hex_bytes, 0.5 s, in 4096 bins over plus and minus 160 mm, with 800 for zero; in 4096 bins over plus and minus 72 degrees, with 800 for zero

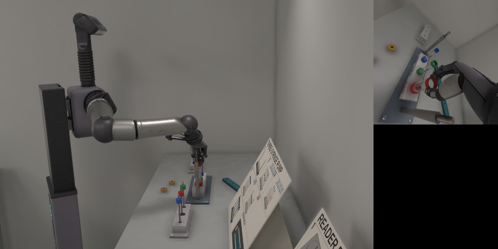R 24 469 1433, -1 100 -1, 46 2 89, 24, tips 12 21 104, 20 57 105, 5 58 105, -8 34 51. Base. Camera 604, -1 21 98, 100 4 0

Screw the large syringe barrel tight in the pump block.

8057FA8067FF7FEE0BE528008008008008008008008008008008017E2800800800
